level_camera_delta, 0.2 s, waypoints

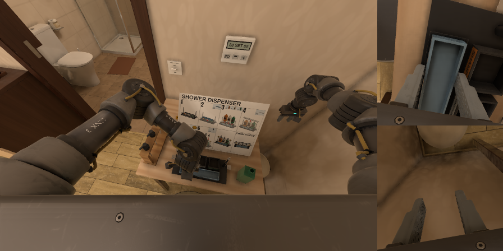R 584 642 472, 13 99 8, -99 12 11, 42. L 4 672 176, 3 100 8, 19 -8 98, 42. Base. Head 0 56. Camera 1499, 0 83 56, 100 0 0

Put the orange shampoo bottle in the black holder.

R496489492496493507500 L500501501501500500501 B500500500
